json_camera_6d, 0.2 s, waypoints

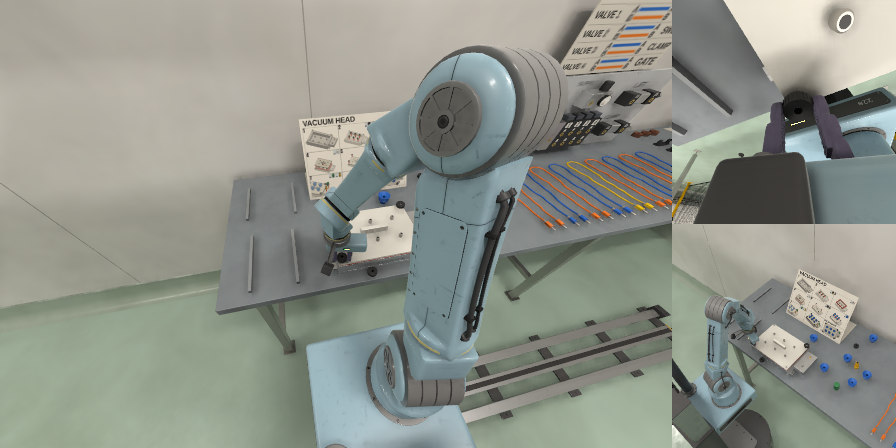R 3 94 644, 0 66 75, 100 2 -2, 29. Base. Camera 625, 0 -66 -75
{"arm": {"position": [0.003, 0.094, 0.644], "rotation": [0.032, -0.753, 0.657, 0.999, 0.022, -0.024], "gripper": 0.029}, "base": [0.000, 0.000, 0.000]}

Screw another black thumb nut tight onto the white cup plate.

{"arm": {"position": [0.004, 0.091, 0.649], "rotation": [0.483, -0.659, 0.577, 0.876, 0.365, -0.316], "gripper": 0.019}, "base": [0.000, 0.000, 0.000]}
